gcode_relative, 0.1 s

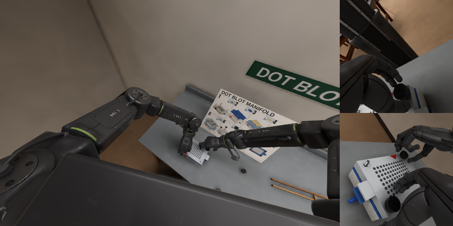R 362 -159 75, 1 0 -100, -2 100 0, 67, tips 13 0 105, 20 79 106, 5 79 105, -9 33 56, -18 33 49. L 330 -11 78, 1 0 -100, 99 -12 1, 32, tips 13 -17 104, 20 -62 105, 5 -61 105, -8 -34 56, -18 -33 50. Base. Camera 124 14 749, 54 12 -83, 22 -98 0

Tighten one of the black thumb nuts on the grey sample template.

T1 G91 G1 X-0.1 Y0.0 Z-3.0
T2 G91 G1 X0.0 Y0.0 Z0.0 A0.0 B0.0 C0.0 S32.0
